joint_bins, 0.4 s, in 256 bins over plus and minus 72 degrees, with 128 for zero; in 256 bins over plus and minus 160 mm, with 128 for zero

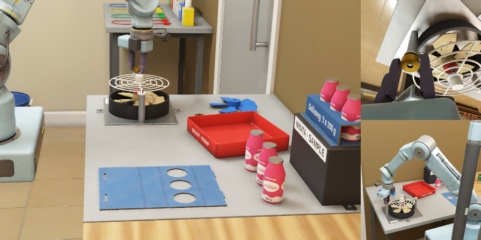R joints -57 39 -24 99 7 54 143, 460 342 105, -1 0 -100, 72 -70 -1, 30. Torso joints 514. Base. Camera 319 -1387 572, 14 93 -34, 99 -14 4

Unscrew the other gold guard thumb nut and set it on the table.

139 127 146 125 113 127 84 68 128 128 128 128
